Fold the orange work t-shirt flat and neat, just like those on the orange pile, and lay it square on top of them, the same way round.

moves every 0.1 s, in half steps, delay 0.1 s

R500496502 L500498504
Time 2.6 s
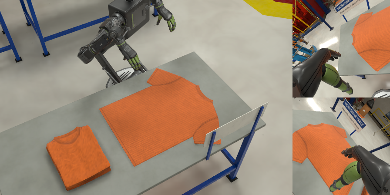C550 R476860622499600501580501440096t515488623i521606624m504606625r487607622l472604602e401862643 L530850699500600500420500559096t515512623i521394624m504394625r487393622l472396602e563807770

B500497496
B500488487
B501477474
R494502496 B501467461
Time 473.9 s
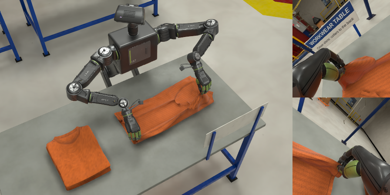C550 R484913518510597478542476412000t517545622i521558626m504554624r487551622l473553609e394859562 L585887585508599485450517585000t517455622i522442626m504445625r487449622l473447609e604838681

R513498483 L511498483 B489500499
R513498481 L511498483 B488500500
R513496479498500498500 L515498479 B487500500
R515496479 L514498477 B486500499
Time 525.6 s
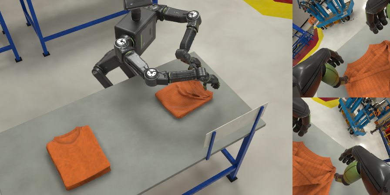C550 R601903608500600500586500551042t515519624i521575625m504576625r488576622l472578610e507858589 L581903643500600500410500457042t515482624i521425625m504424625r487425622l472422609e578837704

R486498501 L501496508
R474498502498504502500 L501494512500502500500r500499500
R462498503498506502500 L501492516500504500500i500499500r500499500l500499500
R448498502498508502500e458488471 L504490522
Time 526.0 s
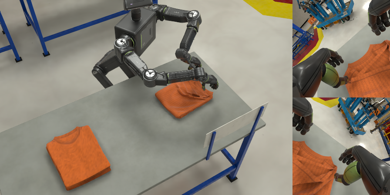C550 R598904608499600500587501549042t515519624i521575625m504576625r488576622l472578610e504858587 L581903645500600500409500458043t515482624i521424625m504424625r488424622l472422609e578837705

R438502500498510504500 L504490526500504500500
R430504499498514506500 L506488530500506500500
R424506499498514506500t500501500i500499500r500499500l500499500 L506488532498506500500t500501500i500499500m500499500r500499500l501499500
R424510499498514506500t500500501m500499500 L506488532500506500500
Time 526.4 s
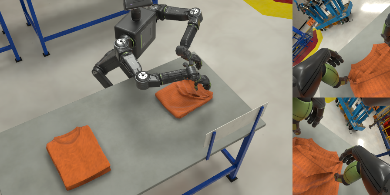C550 R585904607497600498591504542042t515519624i521575625m504576625r488576622l472578610e492855580 L582901649500600500408500461044t515482624i521424625m504424625r488423622l472421609e581835710

R428512499498514506500 L506488530500506500500l500499500
R434514499499514508500 L506490528500506500500
R440518498499514508500 L506490526500504500500t500501500i500499500m500499500r500499500l500499500
R446522500498514506500 L508490526500504500500e506484526
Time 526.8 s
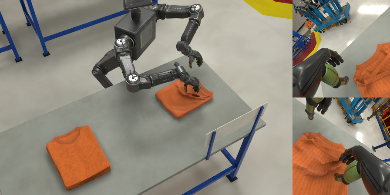C550 R567908606491600498595509530041t515519625i521574625m504575625r488575622l472577610e476855574 L583899656500600500406500466045t515483624i521423625m504423625r488422622l472420609e584832718

R452524499498514506500t500501499 L506490524500506500500e501480520
R458528499498514506500 L506490524500506500500e504484524
R466530500498514506500 L506492522500506500500t501501500r500499500
R476530502498514506500 L505492518500506500500
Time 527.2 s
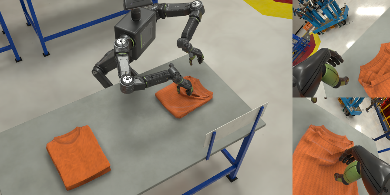C550 R558913606487599498597513521040t515520624i521574625m504575625r488575622l472577610e470856573 L585897660500600500405500469047t514484624i521422625m504422625r488422622l473419609e584829722

R484530501498512504500i500499500r500499500 L505492516500504500500
R492524501498508504500m500499500e502500500 L505494512500504500500
R496518502498506504500 L503496508t500501500i500499500m500499500l500499500
R498512502498504502500 L501496508
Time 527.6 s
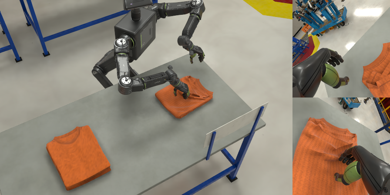C550 R554920605483599498598517511039t515520624i521574625m504574625r488574622l472577610e469857573 L586896663500600500404500473048t515485624i521422625m504422625r488421622l473419609e585828726

R498508502500504500500
R504502502500502500500
R510498503
R520496505
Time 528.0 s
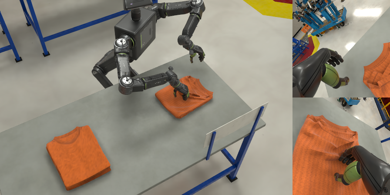C550 R554922605483598498598517509039t515520624i521574625m504574625r488574622l472577610e470858573 L586896664500600500404500473049t515485624i521421625m504421625r488421622l473419609e585828727

R530498504
R540498505
R549498507
R555496508
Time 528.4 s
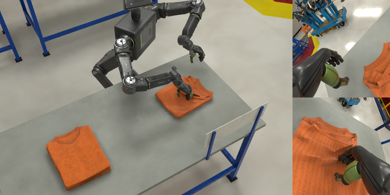C550 R562922606482598498598518509039t515520624i521573625m504574625r488574622l472577610e479859575 L586896664500600500404500473049t515485624i521421625m504421625r488421622l473419609e585828727

R557496506
R559498506
R557498506
R557498508
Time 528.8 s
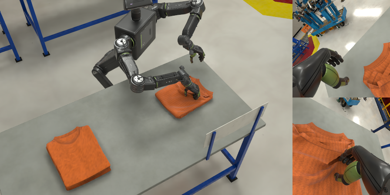C550 R573922607482598498598518509039t515520624i521573625m504574625r488574622l472577610e487860578 L586896664500600500404500473049t515485624i521421625m504421625r488421622l473419609e585828727

R557496506
R555496506e548498527
R553498506e548498529
R542498505
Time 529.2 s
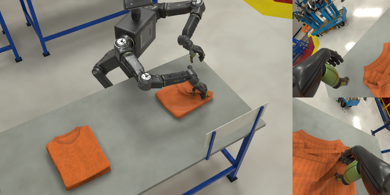C550 R586922608482598498598518509039t515520624i521573625m504574625r488574622l472577610e499860584 L586896664500600500404500473049t515485624i521421625m504421625r488421622l473419609e585828727

R532498504
R522496502
R512496503
R506490502500498498500
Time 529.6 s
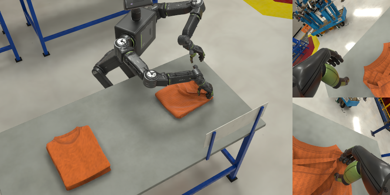C550 R594922608482598498598518509039t515520624i521573625m504574625r488574622l472577610e506860589 L586896664500600500404500473049t515485624i521421625m504421625r488421622l473419609e585828727

R504480500502494496500
R504464498502490494500
R506450496501486492500
R503440492501484492500
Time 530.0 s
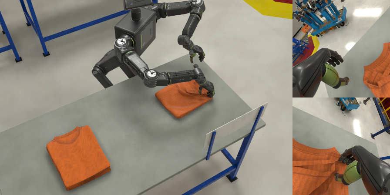C550 R596918608485599498598515514039t515520624i521573625m504574625r488574622l472577610e506860588 L586896664500600500404500473049t515485624i521421625m504421625r488421622l473419609e585828727

R501436490499484492500
R501446492500488494500
R500462494502492496500e500482498
R498480498e502488500
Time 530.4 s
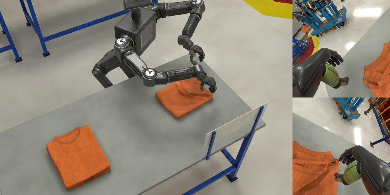C550 R597905606491600498596509525039t515520624i521573625m504574625r488574622l472577610e504855587 L586896664500600500404500473049t515485624i521421625m504421625r488421622l473419609e585828727

R498490500
hold
hold
hold
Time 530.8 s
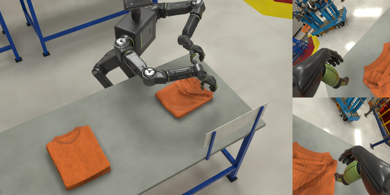C550 R597903605492600498596509526039t515520624i521573625m504574625r488574622l472577610e504854587 L586896664500600500404500473049t515485624i521421625m504421625r488421622l473419609e585828727

hold
R494498502
R486498503
R472498502498498502500
R460500501498496502500
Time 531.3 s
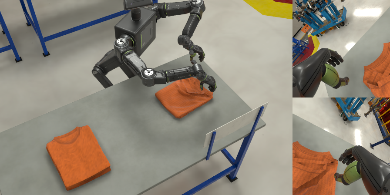C550 R594904605491600497596509527039t515520624i521573625m504574625r488574622l472577610e501854585 L586896664500600500404500473049t515485624i521421625m504421625r488421622l473419609e586828727

R448500500
R436500501500496502500
R426504499498494502500
R422508500498494504500
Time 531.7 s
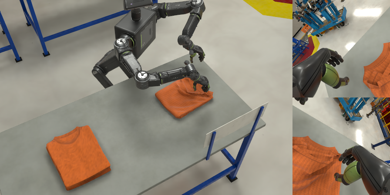C550 R580904605491599496595510530039t515520624i521573625m504574625r488574622l472577610e489855579 L586896664500600500404500473049t515485624i521421625m504421625r488421622l473419609e585828727

R422510500500494504500
R426512501500494504500e438500480
R430516501498494504500e447498486
R436518501498494504500
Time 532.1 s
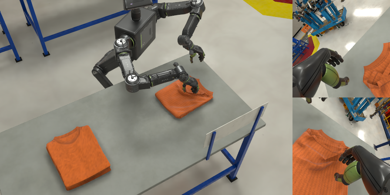C550 R566907604489599495593512533039t515520624i521573625m504574625r488574622l472577610e479855575 L586896664500600500404500473049t515485624i521421625m504421625r488421622l473419609e586828727

R442522500500494504500
R448526500500494504500
R456530501498494504500
R464532503498494502500
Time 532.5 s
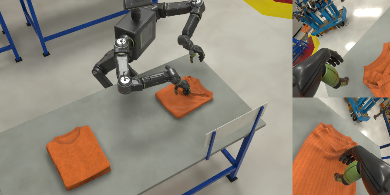C550 R553913604486599494591515538039t515520624i521573625m504574625r488574622l472577610e468857573 L586896664500600500404500473049t515485624i521421625m504421625r488421622l473419609e586828727

R474530502500496502500
R482530501500496504500
R490526503498496502500
R494520502
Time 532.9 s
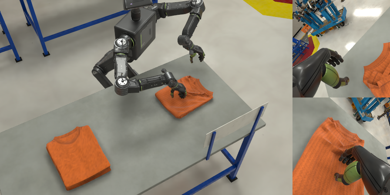C550 R548921604485599493590517541039t515520624i521573625m504574625r488574622l472577610e463860573 L586896664500600500404500473049t515485624i521421625m504421625r488421622l473419609e586828727

R496512502500498502500
R498506502500498502500
R504502504
R511500507
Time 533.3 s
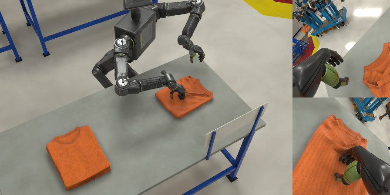C550 R547923604484598493589518542039t515520624i521573625m504574625r488574622l472577610e463861573 L586896664500600500404500473049t515485624i521421625m504421625r488421622l473419609e586828727

R519498511
R529496514
R542496521
R548498523e553496508
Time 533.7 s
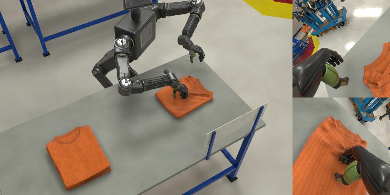C550 R553923606484598493589518542039t515520624i521573625m504574625r488574622l472577610e468861573 L586896664500600500404500473049t515485624i521421625m504421625r488421622l473419609e586828727

R554498526
R556496526
R556496526
R554498526
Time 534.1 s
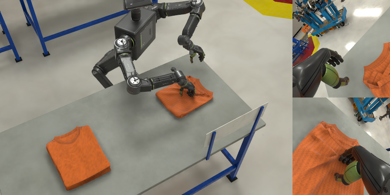C550 R565923611484598493589518542039t515520624i521573625m504574625r488574622l472577610e481861576 L586896664500600500404500473049t515485624i521421625m504421625r488421622l473419609e585828727

R556498528
R556498526
R554496526
R550496525
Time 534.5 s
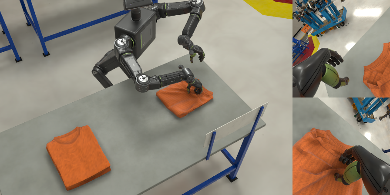C550 R577923616484598492589518542039t515520624i521573625m504573625r488574622l472577610e493862581 L586896664500600500404500473049t515485624i521421625m504421625r488421622l473419609e585828727

R542498521
R531498516
R521498511
R512496505500500498500t500499500i500502500m500502500r500502500l501501500
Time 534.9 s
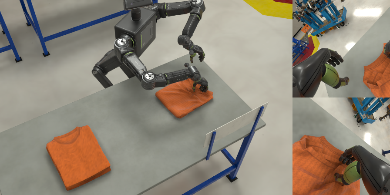C550 R587923620484598492589518542039t515520624i521573625m504574625r488574622l472577610e503863587 L586896664500600500404500473049t515485624i521421625m504421625r488421622l473419609e585828727

R508488503
R506478500502498496500t500498500i500503500m500503500r500503500l500502500
R511462491502496494500e500480498
R519448481504496494500t500497500i500502500m500502500r500502500l500502500
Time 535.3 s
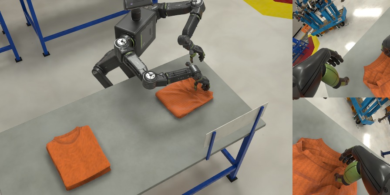C550 R589919620486599493589515543044t515518624i521576625m504577625r488577622l472579610e504861587 L586896664500600500404500473049t515485624i521421625m504421625r488421622l473419609e585828727

R528436468504496494500
R531434458504496494500t500497500i500502500m500502500r500502500l500502500
R527444462504496494500i500502500r500502500
R518462473502496496500
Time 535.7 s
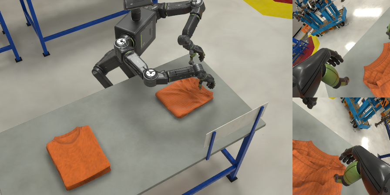C550 R596906612491600496588510546049t515515624i521578625m504579625r488579622l472581610e506857588 L586896664500600500404500473049t515485624i521421625m504421625r488421622l473419609e585828727

R509480487
hold
hold
hold
R498498500
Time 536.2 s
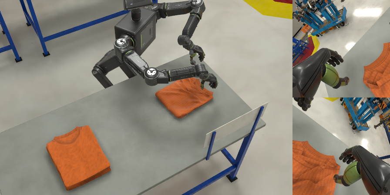C550 R597903610492600496588509547049t515515624i521579625m504579625r488580622l472581610e507856589 L586896664500600500404500473049t515485624i521421625m504421625r488421622l473419609e585828727

hold
R498498500
hold
R498498500
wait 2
R502500502m500501500l500501500 L496500500t500501500i500499500r500499500l500499500
R506502502t500499500i500501500r500501500 L494504496500498500500m500499500
R510504501500498498500 L491508491500496500500r500499500
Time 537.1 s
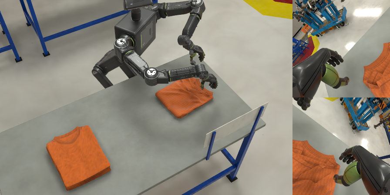C550 R598904609492600496588509547050t515515624i521579625m504579625r488580622l472582610e507857589 L586896664500600500404500473050t515486624i521421625m504421625r488420622l473418609e585828726

R514506501i500501500m500501500r500501500l500501500 L487514485500492500500t500501500i500499500r500499500l500499500
R520510499502496498500 L482520479500490502500
R522514498502494498500 L482524477498488502500
R520518499502496498500 L482530479498486502500
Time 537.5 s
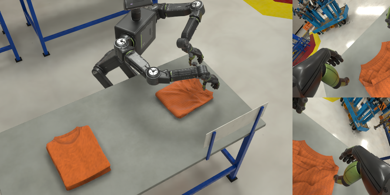C550 R601905609493600496587508549051t514514624i521580625m504580625r488580622l472583610e510858592 L583900660499600500405499468051t515486624i521420625m504420625r488420622l472417609e584830721

R518520499500496498500t501499500i500501500r500501500l500501500 L483532483500486500500t500501500m500499500r500499500
R516524499500496496500 L485534485500486500500
R514526501502496496500t500498500i500501500m500501500r500501500 L487536485498486502500t500501500i500499500m500499500r500499500l500499500
R512528499502496498500 L489538489498486502500
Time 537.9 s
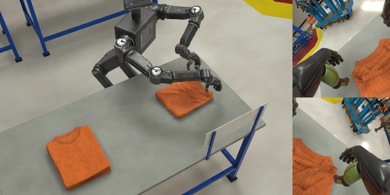C550 R606912608495600497585506552052t515513624i521581625m504581625r488581622l472584610e515862597 L580908655498600499410498457053t515487624i521420625m504419625r488419622l472417609e582837711

R510528501500494498500i500501500r500501500 L491538491498488500500t500501500m500499500r500499500l500499500
R506526502 L494534494498490500500
R502520502500498498500i500501500m500501500r500501500l500501500 L496528496500492502500t500501500i500499500m500499500r500499500l500499500
R500514500500498498500 L498518500500494500500
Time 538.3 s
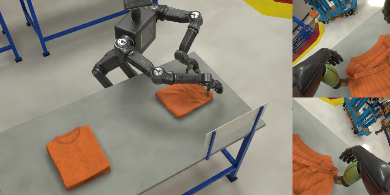C550 R608918608496600498583504555055t515512624i521582625m504581625r488582622l472584610e517866600 L578917653497600498414497449054t515488624i521419625m504418625r487418622l472416609e581843707

R500508502 L498512500500496500500
hold
hold
hold
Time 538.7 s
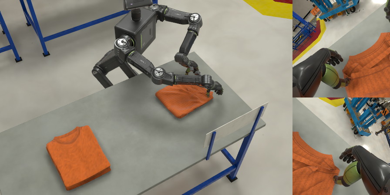C550 R609920608497600498583504556055t515512624i521582625m504582625r488582622l472585610e517866600 L578919653497600499415497447055t515488624i522418625m504418625r487418622l472415609e581844707

hold
hold
R496496502
R496496504
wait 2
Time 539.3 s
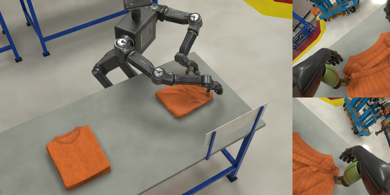C550 R609920608497600498583504556055t515512624i521582625m504582625r488582622l472585610e517866600 L578919653497600498415497447055t515488624i522418625m504418625r487418622l472415609e581844707

hold
R498500502 L498500502
R496502502 L498504500
R494506500 L498510498
R494512500 L498514498
R494518500 L496518498
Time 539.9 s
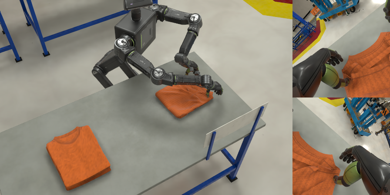C550 R608921608497600498583504556055t515512624i521582625m504582625r488582622l472585610e517867600 L578920652497600498415497447055t515488624i522418625m504418625r487417622l472415609e581845706

R494520500 L498520498
R496520500 L498522498
R498522502e505506508 L498522500
R498518504 L498516502
